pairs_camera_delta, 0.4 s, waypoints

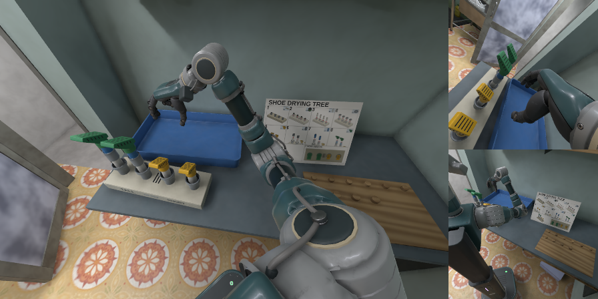R -172 -98 505, -20 60 77, -95 -30 -1, 69, tips 15 5 124, 24 88 125, 7 89 125, -10 40 66, -22 39 59. Base. Head -37 48. Camera 1476, 0 -66 -75

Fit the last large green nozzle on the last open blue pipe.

position x=+23 y=-1 z=+5 rotation rx=-0.4 ry=-0.5 rz=+0.4 grip=+1 thumb thumb_x=+0 thumb_y=+0 thumb_z=+0 index index_x=+0 index_y=+0 index_z=+0 middle middle_x=+0 middle_y=+0 middle_z=+0 ring ring_x=+0 ring_y=+0 ring_z=+0 little little_x=+0 little_y=+1 little_z=+0 | base forward=+0 left=+0 turn_left=+0.0
